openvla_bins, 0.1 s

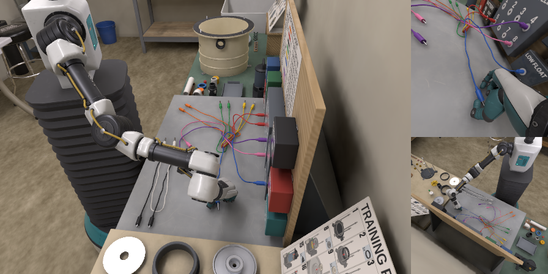R 44 217 978, -5 70 71, 69 -49 54, 18, tips 17 24 107, 17 69 108, 6 44 65, -10 42 57, -22 41 52. Base. Camera 1583, -5 -77 -64

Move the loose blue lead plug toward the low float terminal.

128 128 128 128 128 128 96 128 128 128 128 127 128 128 128 129 128 127 129 128 128 129 128 128 128
